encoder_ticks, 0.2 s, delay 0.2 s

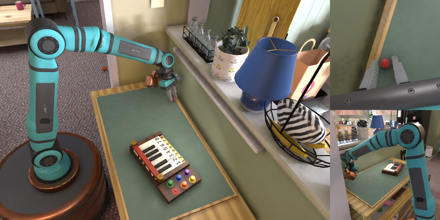R joints -48 11 107 -23 57 -100, 583 464 33, 32 -12 -94, -35 -94 0, 29. Camera 805 -502 863, -19 70 -68, 95 31 5
1507,2172,3262,1792,2693,905,29

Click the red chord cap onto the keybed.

1507,2175,3267,1790,2686,908,29
